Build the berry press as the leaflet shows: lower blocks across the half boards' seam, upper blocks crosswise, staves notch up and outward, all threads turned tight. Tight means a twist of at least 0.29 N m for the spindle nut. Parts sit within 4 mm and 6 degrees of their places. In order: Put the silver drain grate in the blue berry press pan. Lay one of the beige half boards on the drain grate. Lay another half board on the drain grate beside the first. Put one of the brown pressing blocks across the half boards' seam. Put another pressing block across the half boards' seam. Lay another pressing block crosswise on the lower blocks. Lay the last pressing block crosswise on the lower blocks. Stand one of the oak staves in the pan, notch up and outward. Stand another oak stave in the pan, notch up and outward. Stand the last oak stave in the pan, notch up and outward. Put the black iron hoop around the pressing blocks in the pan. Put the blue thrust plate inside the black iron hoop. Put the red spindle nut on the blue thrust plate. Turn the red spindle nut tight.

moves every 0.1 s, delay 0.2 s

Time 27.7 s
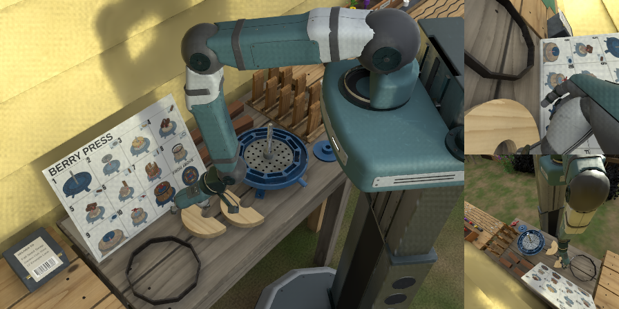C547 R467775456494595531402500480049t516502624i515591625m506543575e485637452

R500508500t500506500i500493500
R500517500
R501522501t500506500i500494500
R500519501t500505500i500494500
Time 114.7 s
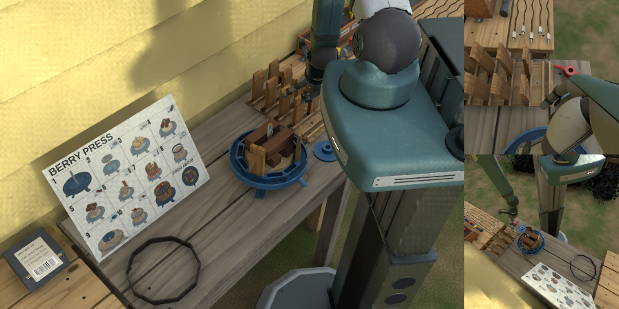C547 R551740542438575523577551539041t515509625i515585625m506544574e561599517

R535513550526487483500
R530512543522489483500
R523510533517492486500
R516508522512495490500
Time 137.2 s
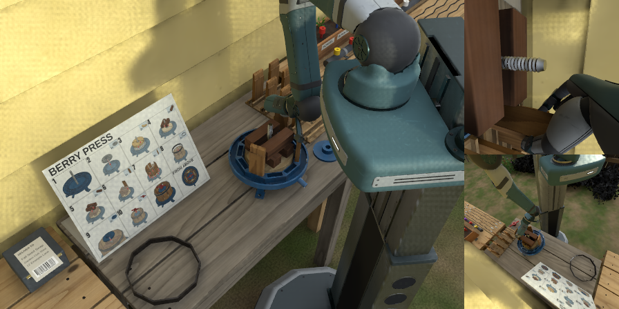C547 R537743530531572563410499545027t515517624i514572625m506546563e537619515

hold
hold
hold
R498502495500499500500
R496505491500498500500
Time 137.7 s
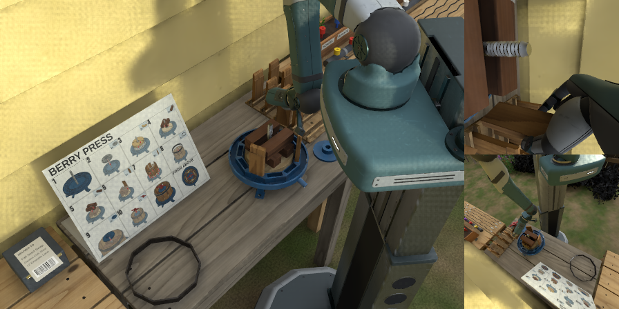C547 R538741532532572562411499546027t515517624i514572625m506546563e539617515

R495508488500497500500
R495509487500497500500
R496509490t500512498i502488498
R497509494500499500500
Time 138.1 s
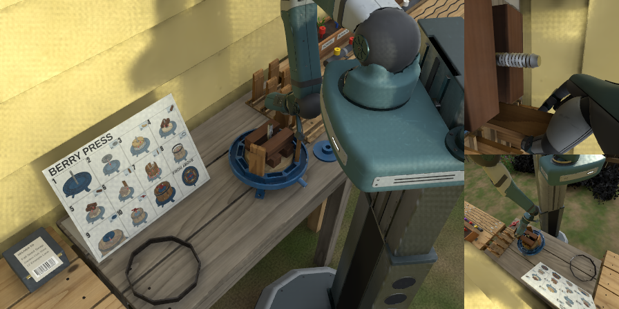C547 R536744527530572563410500543027t515517624i514572625m506546563e536621514

R499508498
R500507499
R500504500500500500500
hold
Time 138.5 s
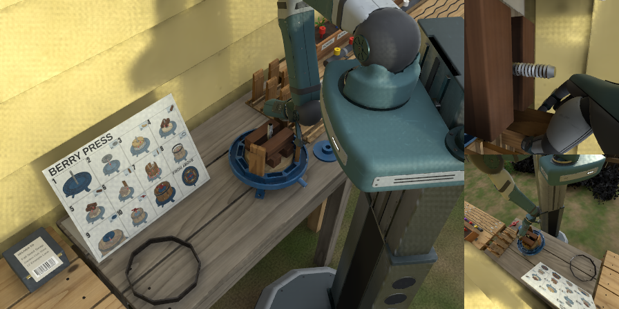C547 R536747526529572563409500542026t514517624i515572625m506546563e535625514

hold
hold
R499500499
hold
R499501499
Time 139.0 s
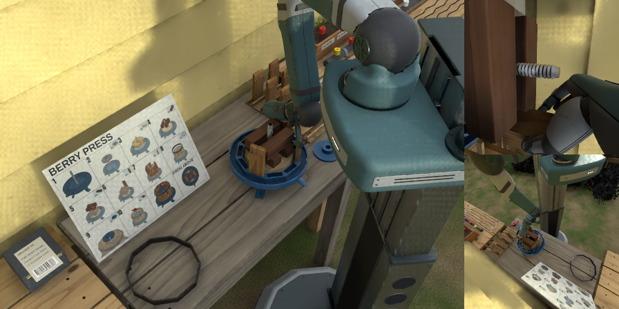C547 R535748526529572563409499542026t514517624i515572625m506546563e535625514

R499501499
hold
R500500499500500500500
hold
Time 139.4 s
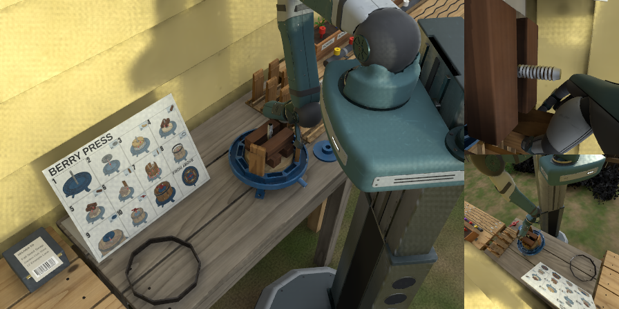C547 R535748526529572563409499542026t514517624i515572625m506546563e535626513

hold
R500501500
R500502500
R500503500
R500504500
hold
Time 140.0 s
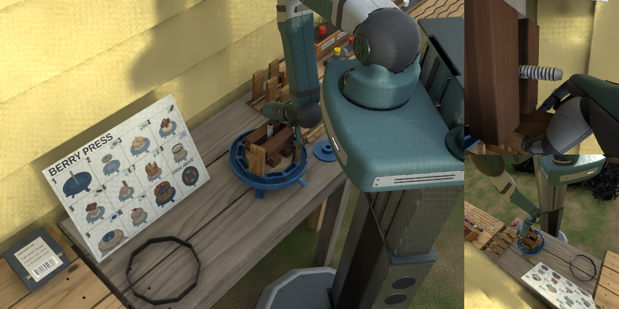C547 R535749526529572563409499542026t514517624i515572625m506546563e535626513

R500503500
R500503500
hold
Rt504512499
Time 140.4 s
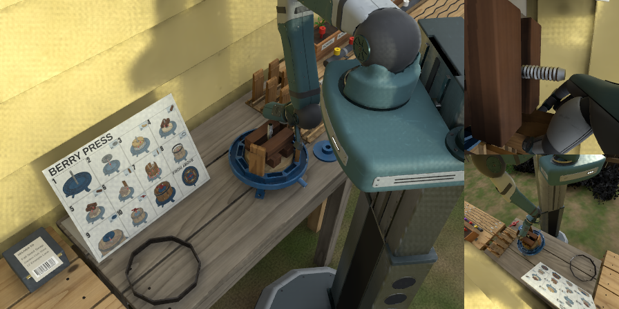C547 R535750526529572564409499542026t512517624i515572625m506546563e535627513

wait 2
R500499499
R500497499
R499496501
R499497502
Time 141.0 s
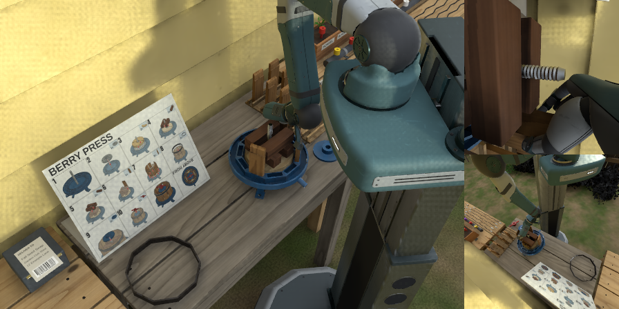C547 R535749526529572563409499542027t515517625i515572625m506546563e535626513

R499498502
hold
hold
hold
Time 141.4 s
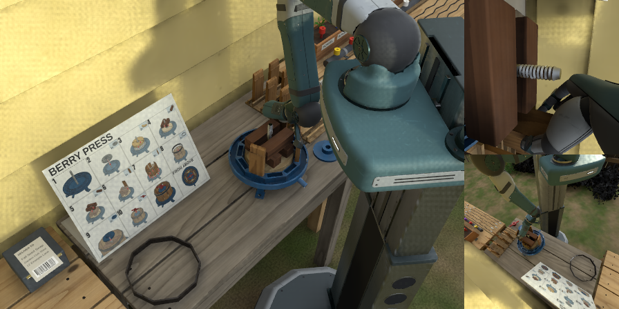C547 R535748526529572563409499542027t515517625i515572625m506546563e535625513

R501500500
R502500501
R503500501500501500500
R503500501
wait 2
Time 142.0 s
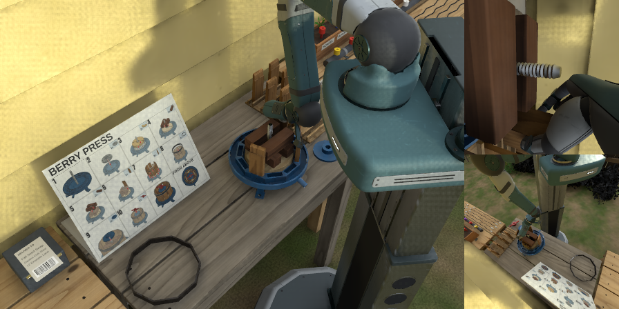C547 R536748527529572563410499543027t515517625i515572625m506546563e535625514

hold
R500501500
R500502500
R500503500
R500504500
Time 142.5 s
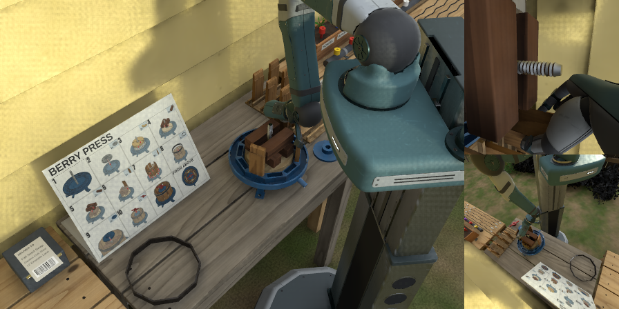C547 R536749527529572563410499543027t515517625i515572625m506546563e535626514

R500503500t500512498
R500502500
R500501500
hold
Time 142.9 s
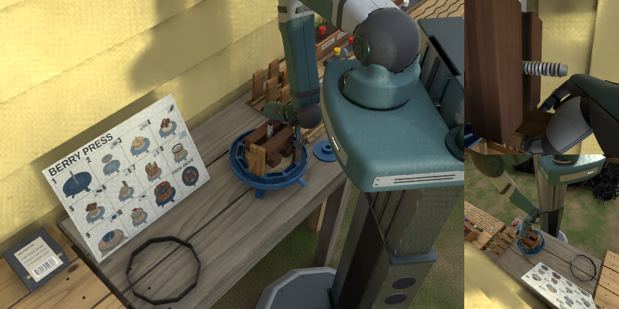C547 R536750527529572563410499543027t515517625i515572625m506546563e536627514

hold
R500501500t500511498i501490498
R499503499499500500500t500510498
R498504499498500500500t500509499i501491499
R498505499497500499500
R498504499497500499500i501492499
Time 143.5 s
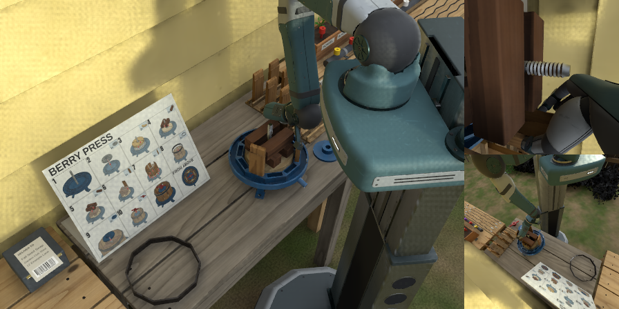C547 R535751526529573562410500543027t515517624i515572625m506546563e535628514

R498503499t500508499
R499502500499500500500
Rm500499501
R500500500
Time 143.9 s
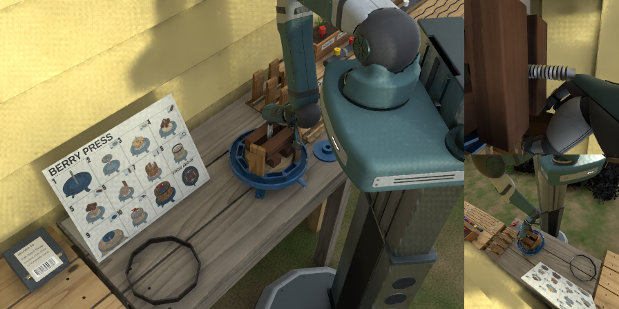C547 R535753526530574560409502542027t515517625i515572626m506546563e535628513

hold
Rt500506499i501494499
Rt500502500i500498500
Rt500499500i500501500
Rt500497500i500503500
Rt500495500i500505500
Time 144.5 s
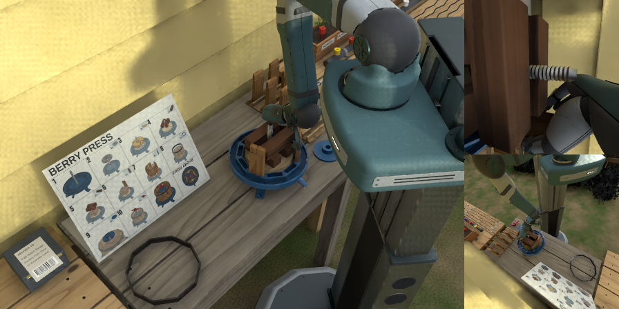C547 R535753526530574560410502543028t515516625i515574626m506545564e535628513

Rt500490500i500512500m500499504
Rt500494500i500509500m500500506
Rt500498500m500500506
R500499499m500500506
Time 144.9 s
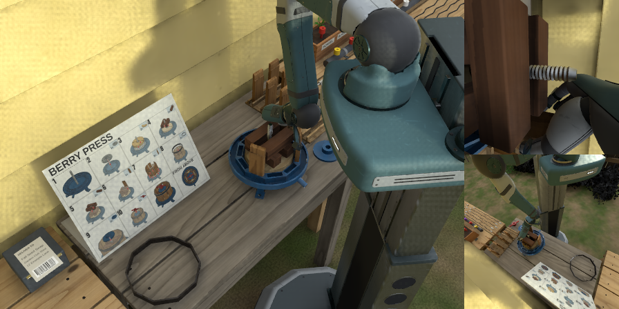C547 R535753526530574560410502543039t515509625i515582626m506544566e535627513

R497493494500499500500
R494486489500497500500m500500503
R492479482500495500500
R491474480500496501500
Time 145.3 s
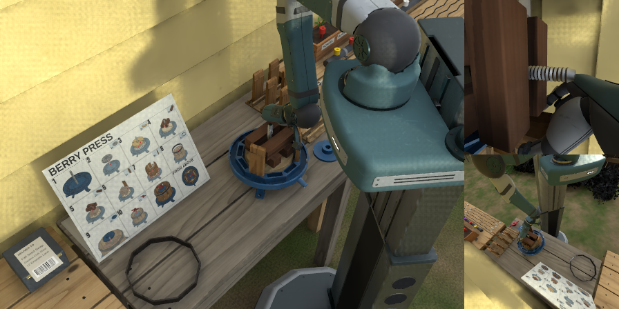C547 R534750524528575560409502541041t515509625i515585626m506544573e533625513

R495474484498501505500
R501478492496508510500
R509484503494517516500
R515490513493525521500
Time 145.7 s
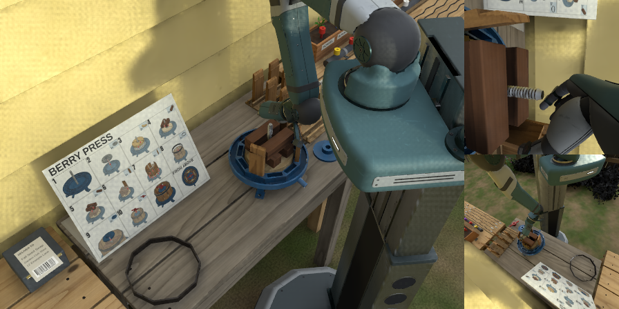C547 R531741518525577559408498540041t515509625i515585626m506544574e530617511

R520496519493528524500
R521500521494529525500
R521502521494529525500
R521503521495528525500
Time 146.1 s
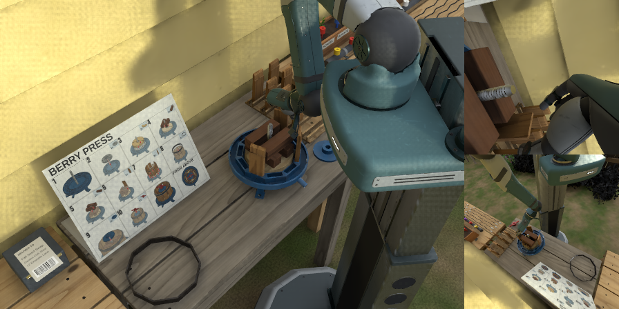C547 R538738523515590542436477573041t515509625i515585626m506544574e540615515

R521505522496527526500
R520506522497527527500
R517507523497526528500
R515507524498526528500
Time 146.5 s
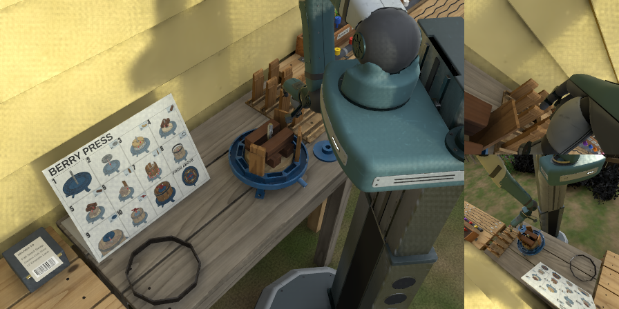C547 R546740532495594533481466592041t515509625i515585626m506544574e552617519

R514508524498525529500
R514509523499524530500
R513509523500523530500
R512509523500522530500
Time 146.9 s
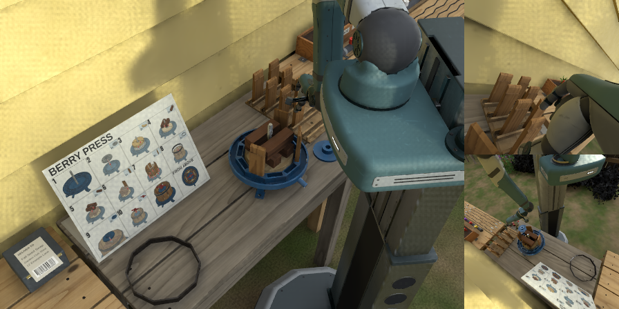C547 R550743541471589536523470593041t515509625i515585626m506544574e559622520

R511509523501521530500
R510509521501520529500
R508507516501515522500
R506504510500509514500
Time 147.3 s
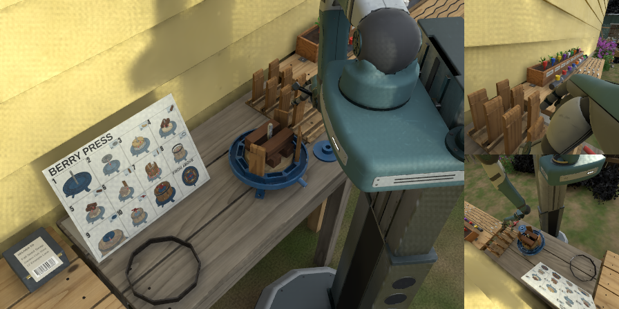C547 R553747552447568551563492577041t515509625i515585626m506544574e564629520

R504502504500505506500
hold
hold
R500500501500500500500
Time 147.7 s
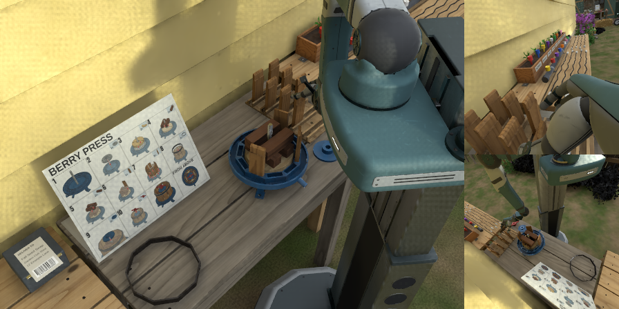C547 R555747555444561556570500571041t515509625i515585626m506544574e565631520

hold
R500501500t500503500i500497500
R500507499501500500500
R500514500t500503500i500496500
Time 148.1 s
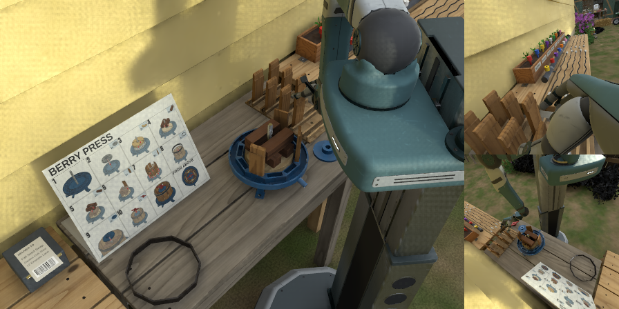C547 R555748555444561556570500571039t515510625i515583626m506544574e565631520

R499518500t500503500i500496500
R500516500t500503500i500496500
R500510499t500503500i500495500
Rt501504500i500495500
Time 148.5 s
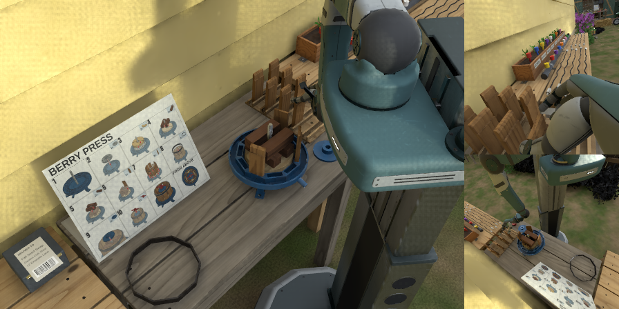C547 R554754555443560556570500571033t515513625i515579626m506544574e565638519

Ri500494500
Rt500504500i500494500
Rt500501500i500498500
Rt500504499i500496499m500500499
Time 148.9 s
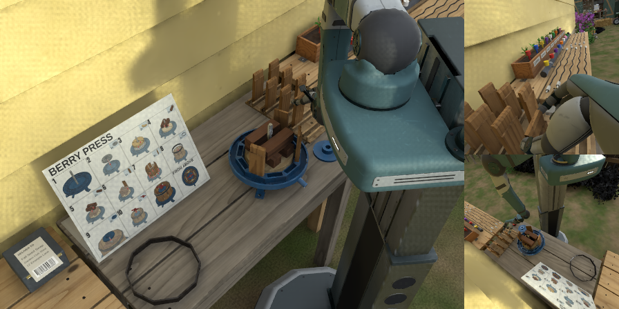C547 R555755555443560556570500571028t515516625i515573626m506544574e565639518

Rt500505499i500495499m500500497
R500500500t500506499i500494499
R500499500m500500497
R500492500t501505500i501495499m500500497
R500482500t501504500
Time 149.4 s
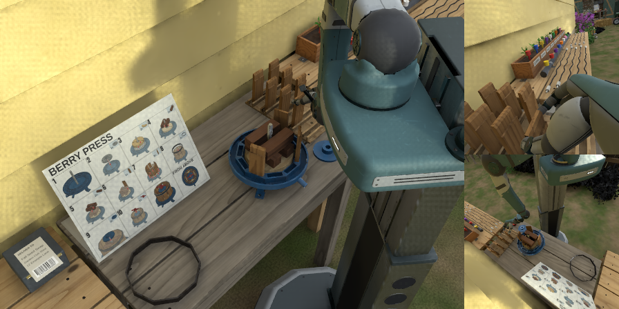C547 R555755555443560556570500571027t515517624i515573626m506544571e565639518

R500474497499498497500
R500471493498496492500t500504500i500496500
R499474486496491484500
R499479479494485476500m500500501
